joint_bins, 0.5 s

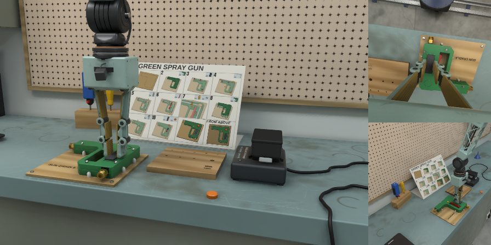R joints -1 43 116 0 21 1, 716 7 68, 0 0 -100, 1 100 0, 25. Torso joints 163. Camera -65 -395 349, 94 25 -24, 26 -97 1

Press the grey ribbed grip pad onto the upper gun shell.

128 128 128 128 128 128 58 128
